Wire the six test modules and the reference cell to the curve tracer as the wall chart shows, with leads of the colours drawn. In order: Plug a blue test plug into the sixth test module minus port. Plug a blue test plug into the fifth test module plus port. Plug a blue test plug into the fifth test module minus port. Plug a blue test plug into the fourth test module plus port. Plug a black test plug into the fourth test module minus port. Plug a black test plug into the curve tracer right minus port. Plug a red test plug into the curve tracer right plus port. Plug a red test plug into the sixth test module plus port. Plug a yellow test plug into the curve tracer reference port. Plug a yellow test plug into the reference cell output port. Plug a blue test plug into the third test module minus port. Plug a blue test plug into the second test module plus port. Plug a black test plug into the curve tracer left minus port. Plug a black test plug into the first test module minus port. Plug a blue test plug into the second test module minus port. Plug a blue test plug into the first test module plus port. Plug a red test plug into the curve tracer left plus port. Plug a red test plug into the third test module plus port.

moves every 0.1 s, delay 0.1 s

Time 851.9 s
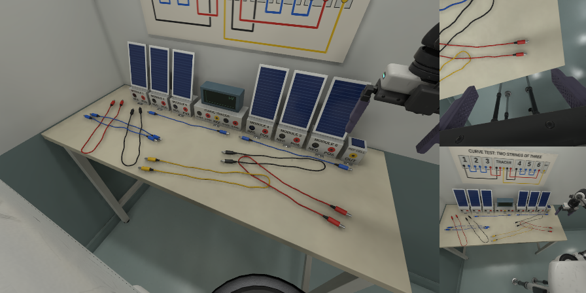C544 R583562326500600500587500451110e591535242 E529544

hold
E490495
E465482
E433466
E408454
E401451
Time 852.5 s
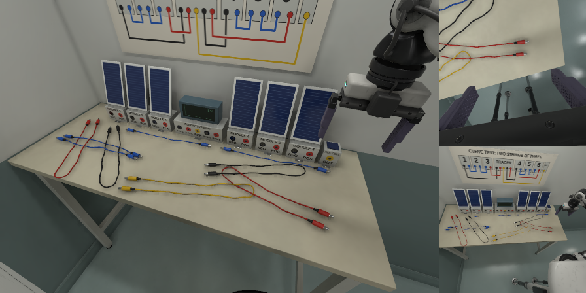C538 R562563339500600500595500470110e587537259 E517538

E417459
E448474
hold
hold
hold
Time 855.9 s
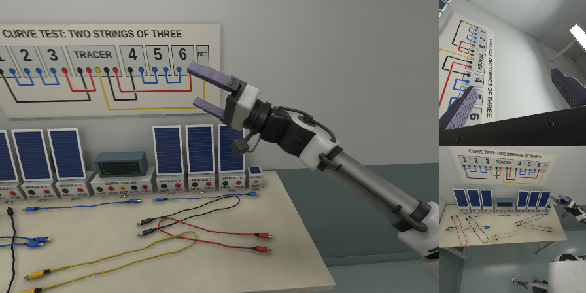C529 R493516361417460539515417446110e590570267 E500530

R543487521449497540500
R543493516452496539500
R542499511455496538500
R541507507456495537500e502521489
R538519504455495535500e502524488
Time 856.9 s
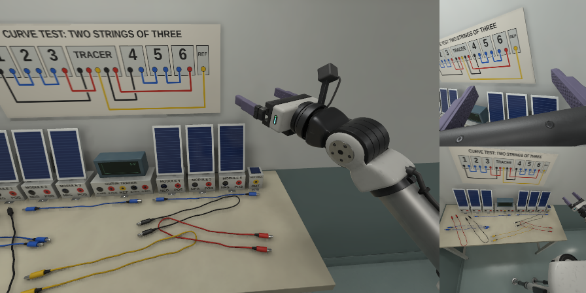C529 R526534371450502586586513550110e592586258 E500530

R491576499454504506500e499488512
R491576495455508503500e499483513
R494572491457511499500e499480516
R499566488461514496500e497479518
R504558487466516493500e496477518
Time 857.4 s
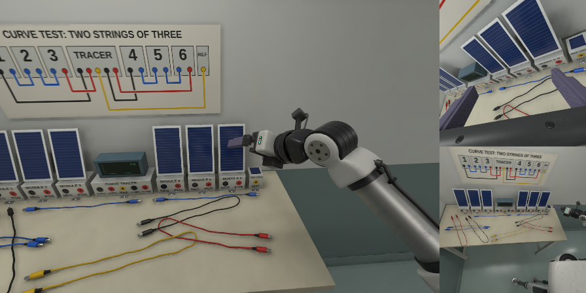C529 R522573369457561567587548512110e591579265 E500530

R508548485471518491500e496478516
R511540484475519489500e495479517
R513533484479518489500e494478515
R515526485482518489500e496481511
R516520486486517489500e495484511
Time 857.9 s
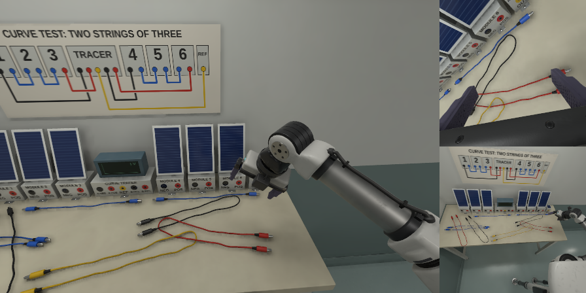C529 R527595361487591540589528463110e589569272 E500530

R514515487488515489500e495485511
R513511488491513490500e495487509
R511507490493511492500e496490507
R510506492495509493500e497493505
R508504494496507495500e497494505
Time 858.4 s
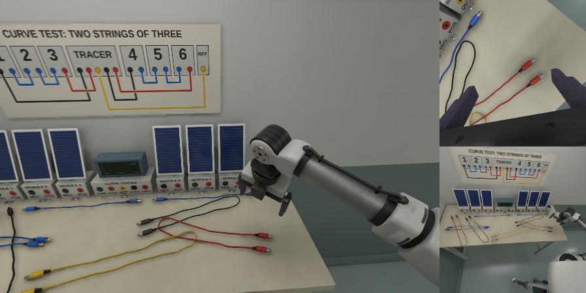C529 R534601355511597523579506439110e587563276 E500530

R505502496497505496500e498496504
hold
hold
hold
R499505513501508501460
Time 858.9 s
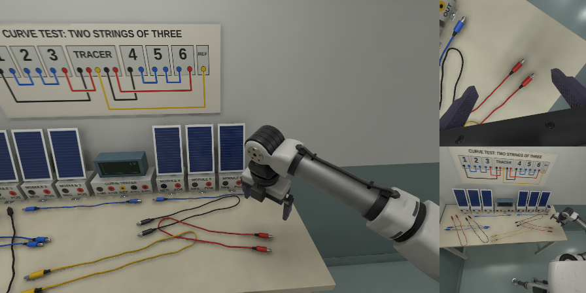C529 R536602353517597519576500434110e586562277 E500530

R498510527502517502460
R496516544503523503460
R495520555504526503500e480504544
R494523561505527502500e475506548
R494523563505527502460e471508548
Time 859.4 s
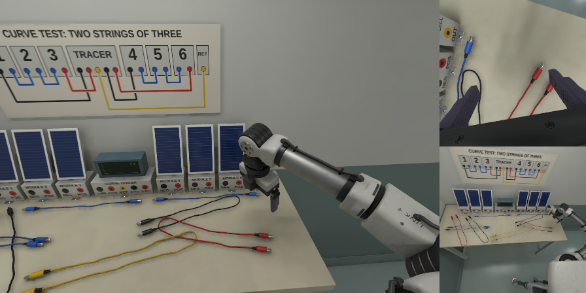C529 R535609373520597517548505413089e578564296 E500530

R494522560506527502460e469512546
R495520554506526501460e469510540
R496515542505524500460
R497511531505521500472
R498506517504513500500
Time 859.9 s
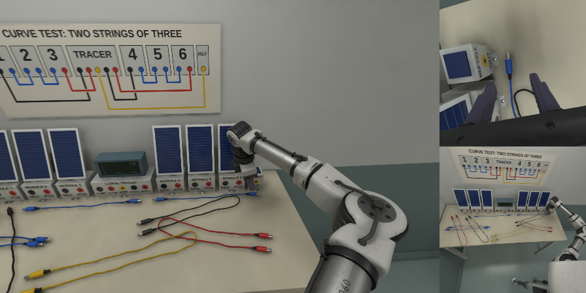C529 R532619399525596514504513401036e563568315 E500530

R500502506502505500500
hold
hold
hold
hold
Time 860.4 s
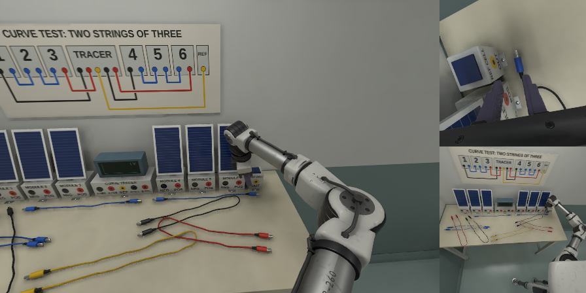C529 R532620402527595514496516401029e562569316 E500530

R499507500500499500500
R499512500500498500500
R500511500
hold
hold
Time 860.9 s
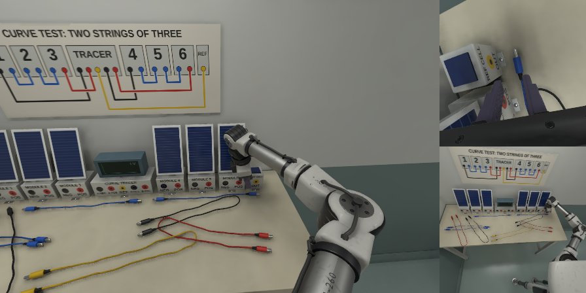C529 R532624402526595515498516401029e562571316 E500530

hold
R502504500500500500495
R504508500
R506510499
R506509499
R505509499e503500497
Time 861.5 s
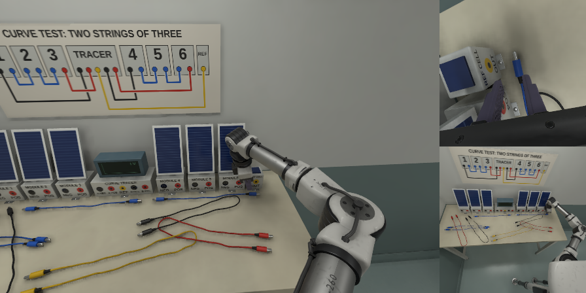C529 R534627402526595515498516401024e564573315 E500530

R504510499e503501497
R503510499
R502511499
R502511500
R501511500
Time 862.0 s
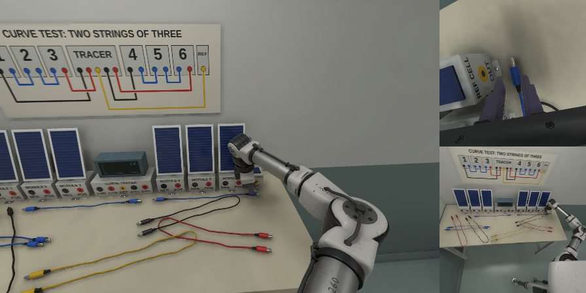C529 R536632401526595515498516401024e564575314 E500530

R501510500
R500509500
R500506500
hold
hold
